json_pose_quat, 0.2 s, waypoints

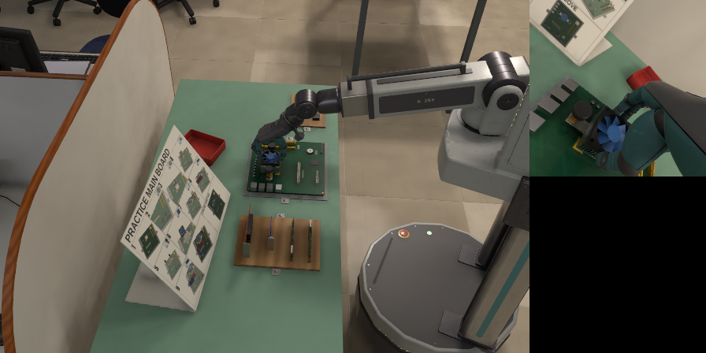R 629 255 65, -3 -1 -100, 93 36 -3, 53, tips 15 11 123, 24 79 123, 7 79 123, -8 29 64, -17 32 56. Base. Camera 96 1384 1228, 31 -63 -71, -90 -44 0
{"arm": {"position": [0.629, 0.255, 0.065], "rotation": [0.009, -0.568, -0.823, 0.012], "gripper": 0.053, "thumb": [0.015, 0.011, 0.123], "index": [0.024, 0.079, 0.123], "middle": [0.007, 0.079, 0.123], "ring": [-0.008, 0.029, 0.064], "little": [-0.017, 0.032, 0.056]}, "base": [0.000, 0.000, 0.000]}

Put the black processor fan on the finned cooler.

{"arm": {"position": [0.628, 0.254, 0.059], "rotation": [0.009, -0.568, -0.823, 0.011], "gripper": 0.039, "thumb": [0.018, 0.055, 0.106], "index": [0.021, 0.051, 0.118], "middle": [0.005, 0.053, 0.115], "ring": [-0.008, 0.029, 0.063], "little": [-0.016, 0.031, 0.057]}}
